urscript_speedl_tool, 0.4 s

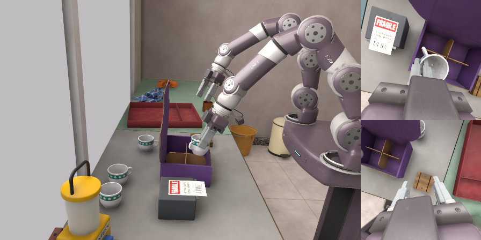R 126 331 1192, -41 89 -21, -46 -1 89, 60. L 100 408 849, -42 90 -8, -13 2 99, 9. Base. Camera 566, 2 36 93, 100 -6 0

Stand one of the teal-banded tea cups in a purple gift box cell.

speedl(in_tool([0.000, 0.000, 0.000, 0.00, 0.00, 0.00]), a=5) # right
rq_move(93) # right
speedl(in_tool([-0.032, 0.038, 0.064, -0.02, -0.11, -0.03]), a=5) # left
rq_move(255) # left
set_base([0.000, 0.000, 0.000])
